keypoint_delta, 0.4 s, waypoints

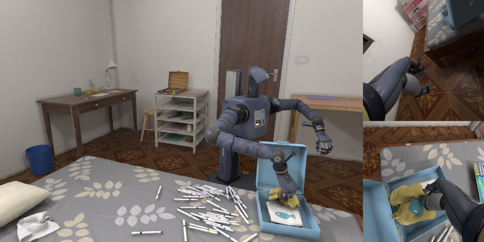R 527 654 984, 7 87 49, 48 40 -78, 0, tips 24 53 120, 21 65 127, 4 49 121, -12 52 122, -28 54 109. L 939 615 1394, -1 100 -9, 2 9 100, 34, tips 15 -23 124, 21 -71 125, 4 -72 125, -13 -72 122, -28 -74 109. Base. Camera 791, 0 28 96, 100 0 0

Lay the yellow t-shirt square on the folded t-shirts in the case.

R494504492502501500502501500t498528481i499468486m500497498r499500500 L500500500500500496500500504t500499500m500500499l500500500 B500500500
